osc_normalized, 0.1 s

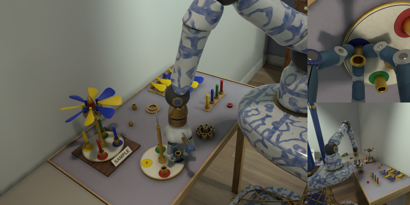R 312 305 28, 3 4 -100, 81 59 5, 14, tips 0 -15 145, 13 7 144, -13 7 145. Base. Camera -175 790 761, 62 -52 -59, -69 -71 -10

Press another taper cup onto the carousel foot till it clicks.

[0.000, -0.001, -0.006, 0.000, 0.000, 0.000, 1.00, 0.000, 0.000, 0.000, 0.000, 0.000, 0.000, 0.005, 0.004, -0.009, 0.000, 0.000, 0.000]
